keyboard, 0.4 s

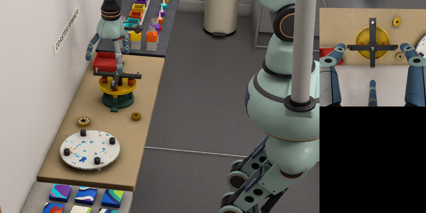R -140 879 1522, -1 100 -1, -60 -1 -80, 139, tips 0 -77 148, 67 39 147, -67 39 147. Base. Camera 1840, 1 57 82, 100 -2 0

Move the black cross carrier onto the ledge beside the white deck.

> f50 z3 thumb 0 -2 -1
